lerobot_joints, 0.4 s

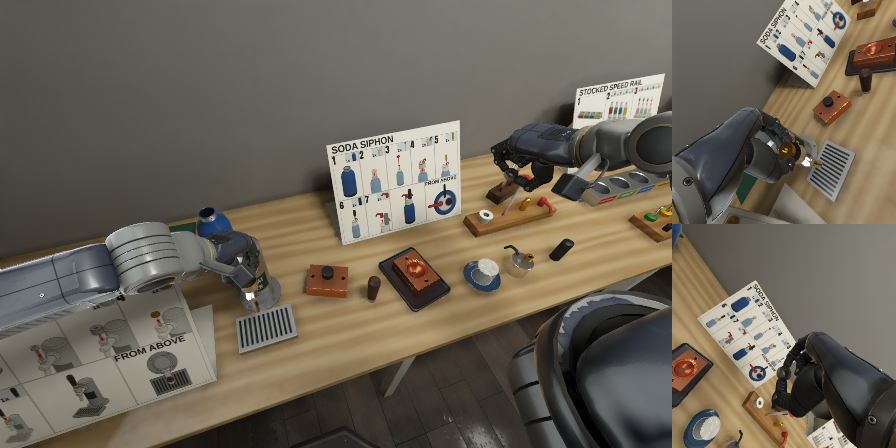R joints 107 84 -72 110 89 -58 -18, 421 -458 376, 27 -20 -94, 94 27 21, 9, tips 17 29 107, 18 62 108, 6 45 64, -10 42 58, -22 41 52. L joints 40 89 -100 114 56 -55 52, 449 55 235, -1 0 -100, -84 54 1, 19, tips 14 -29 124, 23 -63 125, 6 -63 125, -10 -42 57, -21 -41 51. Torso joints 671. Base. Head -17 49. Camera 108 -24 729, 63 -20 -75, -30 -95 0
{"right_j1.pos": 106.7, "right_j2.pos": 84.3, "right_j3.pos": -71.9, "right_j4.pos": 109.5, "right_j5.pos": 88.7, "right_j6.pos": -57.6, "right_j7.pos": -17.7, "right_grip.pos": 9, "right_thumb_x.pos": 17.3, "right_thumb_y.pos": 29.2, "right_thumb_z.pos": 106.7, "right_index_x.pos": 17.9, "right_index_y.pos": 61.6, "right_index_z.pos": 107.6, "right_middle_x.pos": 6.4, "right_middle_y.pos": 44.7, "right_middle_z.pos": 64.1, "right_ring_x.pos": -9.9, "right_ring_y.pos": 42.4, "right_ring_z.pos": 57.6, "right_little_x.pos": -21.6, "right_little_y.pos": 41.5, "right_little_z.pos": 51.7, "left_j1.pos": 40.5, "left_j2.pos": 88.7, "left_j3.pos": -100.2, "left_j4.pos": 113.5, "left_j5.pos": 56.4, "left_j6.pos": -55.0, "left_j7.pos": 52.0, "left_grip.pos": 20, "left_thumb_x.pos": 14.0, "left_thumb_y.pos": -29.4, "left_thumb_z.pos": 123.6, "left_index_x.pos": 23.4, "left_index_y.pos": -63.4, "left_index_z.pos": 125.1, "left_middle_x.pos": 5.9, "left_middle_y.pos": -63.2, "left_middle_z.pos": 124.6, "left_ring_x.pos": -9.6, "left_ring_y.pos": -41.5, "left_ring_z.pos": 56.6, "left_little_x.pos": -21.4, "left_little_y.pos": -40.6, "left_little_z.pos": 51.3, "t1.pos": 670.6, "forward.pos": 0.0, "left.pos": 0.0, "turn_left.pos": 0.0, "pan.pos": -17.3, "tilt.pos": 48.7}

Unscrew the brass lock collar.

{"right_j1.pos": 106.6, "right_j2.pos": 84.6, "right_j3.pos": -71.5, "right_j4.pos": 109.4, "right_j5.pos": 89.1, "right_j6.pos": -57.9, "right_j7.pos": -17.6, "right_grip.pos": 6, "right_thumb_x.pos": 16.9, "right_thumb_y.pos": 30.9, "right_thumb_z.pos": 105.5, "right_index_x.pos": 18.5, "right_index_y.pos": 57.0, "right_index_z.pos": 105.7, "right_middle_x.pos": 6.4, "right_middle_y.pos": 44.7, "right_middle_z.pos": 64.1, "right_ring_x.pos": -10.0, "right_ring_y.pos": 42.1, "right_ring_z.pos": 57.5, "right_little_x.pos": -21.0, "right_little_y.pos": 40.6, "right_little_z.pos": 52.3, "left_j1.pos": 21.9, "left_j2.pos": 85.5, "left_j3.pos": -96.9, "left_j4.pos": 110.6, "left_j5.pos": 47.7, "left_j6.pos": -94.5, "left_j7.pos": 104.3, "left_grip.pos": 4, "left_thumb_x.pos": 16.8, "left_thumb_y.pos": -43.7, "left_thumb_z.pos": 119.3, "left_index_x.pos": 21.9, "left_index_y.pos": -54.4, "left_index_z.pos": 122.3, "left_middle_x.pos": 5.8, "left_middle_y.pos": -55.3, "left_middle_z.pos": 121.5, "left_ring_x.pos": -10.6, "left_ring_y.pos": -42.4, "left_ring_z.pos": 55.9, "left_little_x.pos": -21.1, "left_little_y.pos": -40.7, "left_little_z.pos": 51.2, "t1.pos": 667.9, "forward.pos": 0.0, "left.pos": 0.0, "turn_left.pos": 0.0, "pan.pos": -17.2, "tilt.pos": 48.6}
